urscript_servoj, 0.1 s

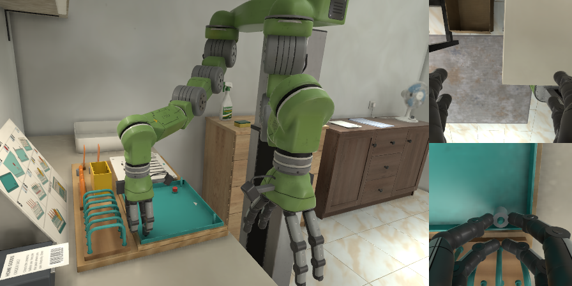R joints -44 53 4 31 146 108 100, 510 218 838, -1 -1 -100, 1 100 -1, 15, tips 18 -15 146, 18 16 147, -18 9 144, -18 -9 144. L joints 55 -7 82 40 63 -152 99, 339 560 963, 0 0 -100, 0 -100 0, 126, tips 18 74 147, 18 -74 147, -18 -74 147, -18 74 147. Torso joints 713. Base. Camera 653 882 1274, -45 -85 -28, -89 45 7
servoj([-0.7667, 0.9292, 0.0623, 0.5472, 2.5432, 1.8848, 1.7424]) # right
rq_move(225) # right
set_thumb([0.018, -0.015, 0.146]) # right
set_index([0.018, 0.016, 0.147]) # right
set_middle([-0.018, 0.009, 0.144]) # right
set_ring([-0.018, -0.009, 0.144]) # right
servoj([0.9515, -0.1302, 1.4360, 0.6905, 1.1052, -2.6494, 1.7243]) # left
rq_move(0) # left
set_thumb([0.018, 0.074, 0.147]) # left
set_index([0.018, -0.074, 0.147]) # left
set_middle([-0.018, -0.074, 0.147]) # left
set_ring([-0.018, 0.074, 0.147]) # left
set_torso([0.713])
set_base([0.000, 0.000, 0.0000])

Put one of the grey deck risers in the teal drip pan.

servoj([-0.7660, 0.9396, 0.0383, 0.5367, 2.5632, 1.8449, 1.7603]) # right
rq_move(254) # right
set_thumb([0.018, -0.011, 0.146]) # right
set_index([0.018, 0.010, 0.145]) # right
set_ring([-0.018, -0.010, 0.144]) # right
servoj([0.9518, -0.1309, 1.4372, 0.6902, 1.1059, -2.6500, 1.7246]) # left
set_base([0.000, 0.000, 0.0002])
